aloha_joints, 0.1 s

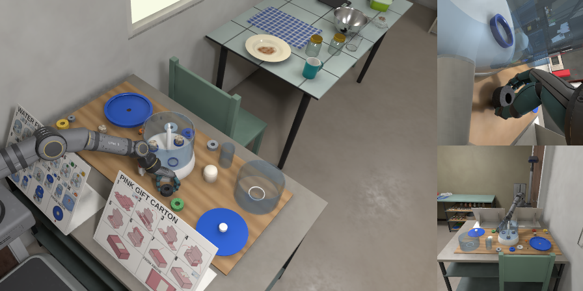R joints 11 78 -19 49 -29 34 49, 604 -288 38, -23 -24 -94, 71 -71 1, 44, tips 12 9 105, 20 65 106, 5 66 105. Torso joints 580. Base. Camera -43 -874 1317, 57 34 -75, 62 -78 11
[0.186, 1.355, -0.330, 0.856, -0.515, 0.589, 0.862, 0.54, 0.012, 0.009, 0.105, 0.020, 0.065, 0.106, 0.005, 0.066, 0.105, 0.580, 0.000, 0.000, 0.000]

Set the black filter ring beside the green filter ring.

[0.211, 1.315, -0.309, 0.939, -0.496, 0.482, 0.877, 0.35, 0.013, 0.021, 0.104, 0.019, 0.060, 0.104, 0.005, 0.059, 0.103, 0.580, 0.000, 0.000, 0.000]
